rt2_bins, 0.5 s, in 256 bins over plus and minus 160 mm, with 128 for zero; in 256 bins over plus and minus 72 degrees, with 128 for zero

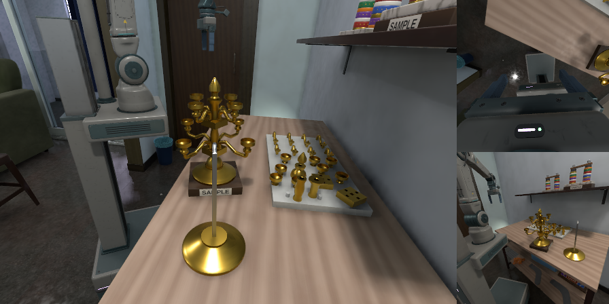R 402 90 407, 0 0 -100, 0 -100 0, 110. Base. Camera 87 -1013 439, 33 83 -45, 93 -35 3

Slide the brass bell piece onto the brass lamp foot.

0 128 128 128 128 128 128 0 179 121 99
